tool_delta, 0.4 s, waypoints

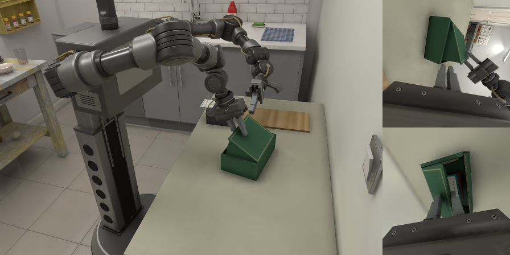R 145 610 915, 39 90 -22, -78 45 45, 23. L 214 615 1083, -34 46 -82, -22 -89 -41, 6. Base. Camera 734, -3 53 85, 100 5 0

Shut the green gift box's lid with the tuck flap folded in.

R501516511511500500499 L501500501500500500502 B500500500
